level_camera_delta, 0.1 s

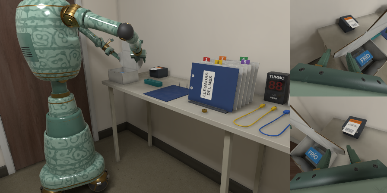R -47 266 1661, 12 65 75, 99 1 -17, 50. L -246 265 1912, 76 65 -4, -5 0 -100, 50. Base. Camera 437, -1 32 95, 100 5 0

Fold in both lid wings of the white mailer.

R498502502500501500500 L502504497500498500500 B500500500
